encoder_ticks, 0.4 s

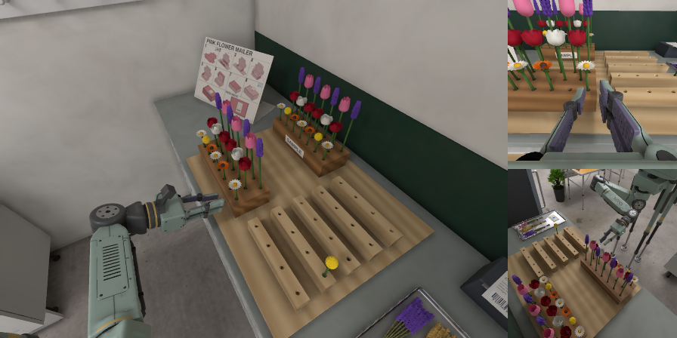R joints 47 109 -85 141 -145 88 101, 732 134 126, 94 1 -33, 1 -100 0, 24. Torso joints 592. Base. Camera 670 -238 645, 31 60 -74, 88 -48 -2
2584,3284,1083,3647,403,3052,3200,24,592,0,0,2048

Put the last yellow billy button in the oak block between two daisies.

2815,3248,1093,3663,366,2866,3104,24,591,0,0,2048
